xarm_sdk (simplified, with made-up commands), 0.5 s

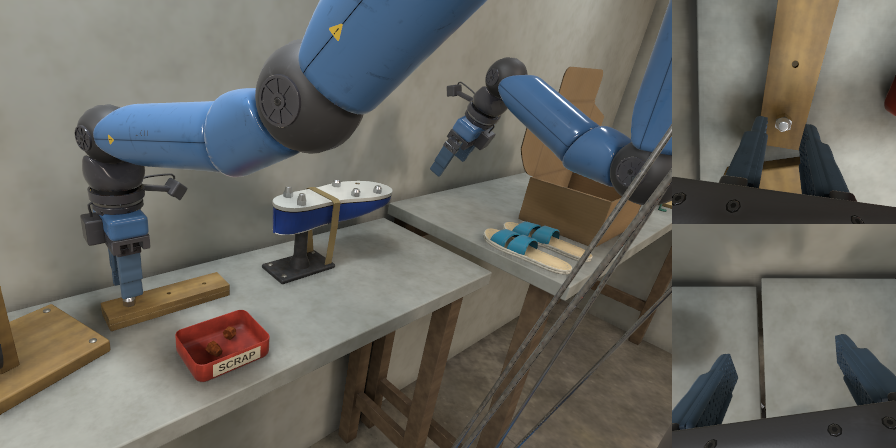R 432 -383 193, 43 -21 -88, -7 -98 20, 94. L 606 293 62, 0 0 -100, -98 19 0, 33. Camera 36 544 431, 55 -73 -40, -77 -64 10
right.set_servo_cartesian([431.8, -382.7, 192.8, 167.2, -25.9, 1.8])
right.set_gripper_position(850)
left.set_servo_cartesian([605.6, 293.1, 61.7, -179.9, -0.3, -101.0])
left.set_gripper_position(295)

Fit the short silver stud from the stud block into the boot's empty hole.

right.set_servo_cartesian([432.2, -382.7, 192.6, 167.2, -25.9, 1.8])
left.set_servo_cartesian([605.4, 293.0, 36.3, -180.0, -0.3, -100.9])
